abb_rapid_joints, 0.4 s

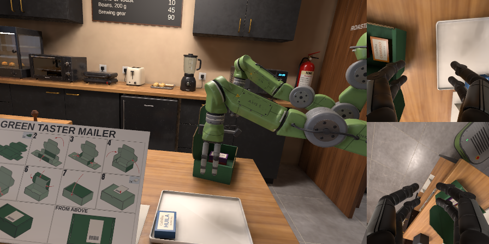R joints 13 10 84 25 68 -151 -85, 575 -288 980, 10 7 -99, -73 68 -2, 34, tips 18 -25 146, 18 25 146, -18 25 147, -18 -25 146. L joints -3 7 79 22 52 -137 -25, 576 172 897, 1 0 -100, -18 98 -1, 92, tips 19 54 146, 18 -54 146, -18 -54 146, -18 54 147. Torso joints 646. Base. Camera 450 873 1243, 30 -91 -28, -94 -34 8
T_ROB_R: MoveAbsJ [13.1,9.9,84.2,24.7,68.3,-150.5,-85.0], vmax, fine, tool0;
T_ROB_R: g_MoveTo 33.9;
T_ROB_R: Set_thumb [18.2,-25.1,146.2];
T_ROB_R: Set_index [18.4,24.8,146.3];
T_ROB_R: Set_middle [-18.4,24.7,146.6];
T_ROB_R: Set_ring [-18.4,-24.7,146.5];
T_ROB_L: MoveAbsJ [-2.8,7.1,78.9,22.1,52.4,-137.4,-24.7], vmax, fine, tool0;
T_ROB_L: g_MoveTo 91.9;
T_ROB_L: Set_thumb [19.0,53.9,146.4];
T_ROB_L: Set_index [18.4,-53.9,146.5];
T_ROB_L: Set_middle [-18.4,-53.9,146.5];
T_ROB_L: Set_ring [-18.4,54.2,146.6];
Set_torso [646.5];
Set_base [0.0,0.0,0.0];

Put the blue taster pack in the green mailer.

T_ROB_R: MoveAbsJ [13.1,10.1,85.1,23.5,67.9,-150.1,-85.3], vmax, fine, tool0;
T_ROB_R: Set_index [18.4,24.9,146.2];
T_ROB_R: Set_middle [-18.4,24.8,146.5];
T_ROB_R: Set_ring [-18.4,-24.5,146.4];
T_ROB_L: MoveAbsJ [8.6,16.8,67.3,22.1,50.3,-134.7,-33.6], vmax, fine, tool0;
T_ROB_L: g_MoveTo 92.3;
T_ROB_L: Set_thumb [18.9,54.1,146.4];
T_ROB_L: Set_index [18.4,-54.2,146.4];
T_ROB_L: Set_middle [-18.4,-54.1,146.4];
T_ROB_L: Set_ring [-18.4,54.2,146.4];
Set_torso [644.0];
Set_base [0.1,0.0,0.0];
